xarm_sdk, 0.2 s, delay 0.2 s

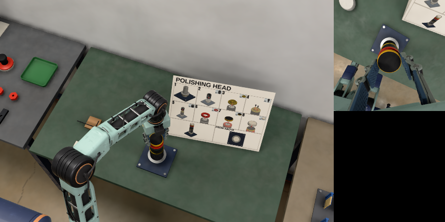R 465 -120 214, 0 0 -100, 56 -83 0, 55. Base. Camera -153 -289 1614, 47 10 -88, 20 -98 0
arm.set_servo_cartesian([464.5, -119.8, 213.9, -179.7, 0.1, 33.9])
arm.set_gripper_position(337)
base.move(0.0, 0.0, 0.0)

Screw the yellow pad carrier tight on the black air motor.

arm.set_servo_cartesian([464.8, -119.8, 213.1, -180.1, 0.5, -0.1])
arm.set_gripper_position(430)
